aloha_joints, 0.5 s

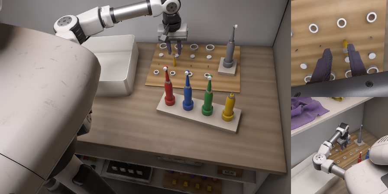R joints -39 91 88 99 88 92 107, 751 -96 122, 0 -1 -100, -23 97 -1, 29. Torso joints 641. Base. Camera 52 -391 800, 51 36 -78, 40 -90 -16
[-0.685, 1.592, 1.528, 1.731, 1.536, 1.601, 1.863, 0.26, 0.641, 0.000, 0.000, 0.000]

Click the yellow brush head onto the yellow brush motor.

[-0.678, 1.575, 1.557, 1.655, 1.566, 1.579, 1.907, 0.26, 0.641, 0.000, 0.000, 0.000]
